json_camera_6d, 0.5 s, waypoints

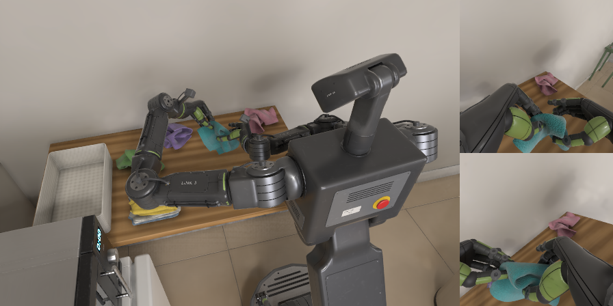R -18 -72 1218, -80 4 60, 48 -54 69, 58, tips 15 11 124, 21 102 125, 4 67 125, -12 72 122, -28 105 102. L -63 -107 1204, 63 62 46, -18 69 -70, 3, tips 10 -34 124, 18 -52 126, 4 -53 126, -13 -47 122, -28 -49 110. Base. Camera 1863, -3 -71 -71
{"right": {"position": [-0.018, -0.072, 1.218], "rotation": [-0.351, -0.842, -0.410, 0.485, -0.538, 0.690], "gripper": 0.058, "thumb": [0.015, 0.011, 0.124], "index": [0.021, 0.102, 0.125], "middle": [0.004, 0.067, 0.125], "ring": [-0.012, 0.072, 0.122], "little": [-0.028, 0.105, 0.102]}, "left": {"position": [-0.063, -0.107, 1.204], "rotation": [0.752, -0.360, -0.552, -0.179, 0.695, -0.697], "gripper": 0.003, "thumb": [0.010, -0.034, 0.124], "index": [0.018, -0.052, 0.126], "middle": [0.004, -0.053, 0.126], "ring": [-0.013, -0.047, 0.122], "little": [-0.028, -0.049, 0.110]}, "base": [0.000, 0.000, 0.000]}

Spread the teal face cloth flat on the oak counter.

{"right": {"position": [-0.019, -0.073, 1.218], "rotation": [-0.351, -0.842, -0.410, 0.485, -0.538, 0.690], "gripper": 0.054, "thumb": [0.015, 0.011, 0.124], "index": [0.021, 0.104, 0.125], "middle": [0.004, 0.056, 0.126], "ring": [-0.012, 0.060, 0.122], "little": [-0.028, 0.105, 0.102]}, "left": {"position": [-0.063, -0.107, 1.204], "rotation": [0.752, -0.361, -0.551, -0.178, 0.695, -0.697], "gripper": 0.000, "thumb": [0.017, -0.057, 0.117], "index": [0.020, -0.038, 0.120], "middle": [0.005, -0.045, 0.123], "ring": [-0.013, -0.047, 0.122], "little": [-0.028, -0.049, 0.110]}, "base": [0.000, 0.000, 0.000]}
